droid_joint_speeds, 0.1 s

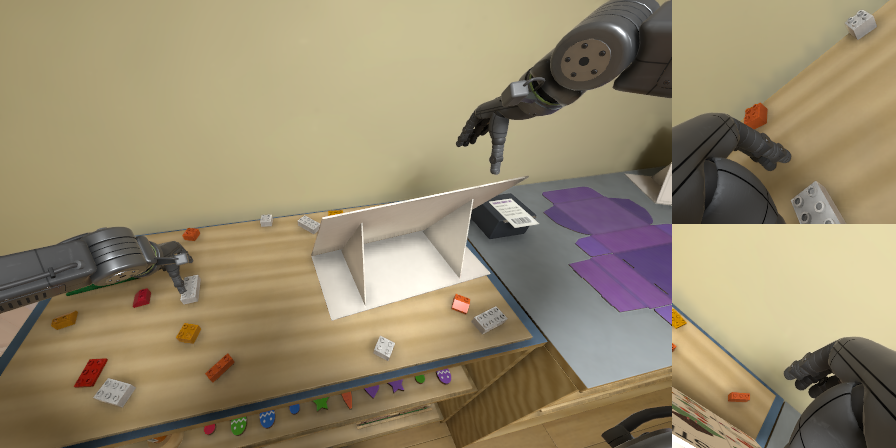R joints -10 123 19 107 105 -53 31, 503 -350 334, 0 0 -100, 100 0 0, 81, tips 13 -10 103, 18 89 104, 3 90 105, -11 90 102, -24 88 86. L joints 98 57 -116 109 51 -51 75, 555 241 81, 0 -5 -100, -100 -7 0, 70, tips 13 1 106, 20 -80 107, 5 -83 105, -8 -34 55, -18 -33 50. Torso joints 665. Base. Head -12 43. Camera 135 -18 561, 72 -15 -68, -20 -98 0

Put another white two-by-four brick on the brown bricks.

[0.00, 0.00, 0.00, -0.01, 0.01, -0.01, -0.01, 0.00, 0.000, 0.000, 0.000, 0.000, 0.000, 0.000, 0.000, 0.000, 0.000, 0.000, 0.000, 0.000, 0.000, 0.000, 0.000, 0.08, -0.02, -0.09, 0.01, 0.02, 0.02, 0.03, 0.08, 0.000, 0.065, -0.017, 0.002, -0.023, -0.011, 0.002, -0.044, 0.001, 0.000, 0.000, 0.000, 0.000, 0.000, 0.000, -0.004, 0.000, 0.000, 0.00, 0.00, 0.00]
